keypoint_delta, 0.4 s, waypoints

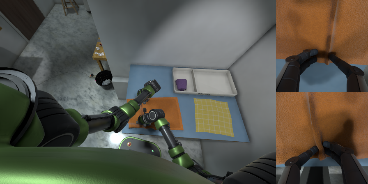R 44 922 200, 2 100 1, 100 -2 4, 14, tips 0 -19 145, 12 11 147, -12 13 147. L 39 923 396, 1 100 1, -100 1 -4, 30, tips 0 28 145, 12 -19 146, -12 -19 146. Base. Head 15 63. Camera 941, 0 89 45, 100 0 0

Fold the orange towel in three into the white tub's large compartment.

R500503499509501500494501500t500499500i500491499m500492500 L498503500506499499496500499t500501500i500507500m500506500 B500500500
